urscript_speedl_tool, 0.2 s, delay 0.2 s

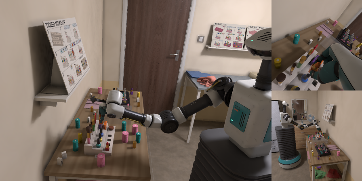R -156 600 960, -19 98 0, -32 -6 95, 7, tips 16 31 125, 16 61 126, 7 45 63, -10 42 56, -22 42 51. Base. Camera 751, 3 39 92, 100 -8 0

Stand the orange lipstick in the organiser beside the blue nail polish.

speedl(in_tool([0.000, 0.010, 0.006, 0.00, 0.00, 0.00]), a=5)
rq_move(255)
set_thumb([0.000, 0.000, 0.000])
set_index([0.000, 0.000, 0.000])
set_middle([0.000, 0.000, 0.000])
set_ring([0.000, 0.000, 0.000])
set_little([0.000, 0.000, 0.000])
set_base([0.000, 0.002, 0.01])
